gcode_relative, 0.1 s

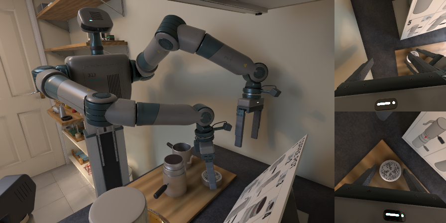R 651 231 30, 10 12 -99, 77 -64 0, 96. L 682 385 156, 5 -12 -99, 19 -97 13, 128. Camera 1102 -225 509, -82 49 -31, 52 85 -5

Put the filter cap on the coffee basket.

T1 G91 G1 X0.0 Y0.0 Z0.0 A0.0 B0.0 C0.0 S56.2
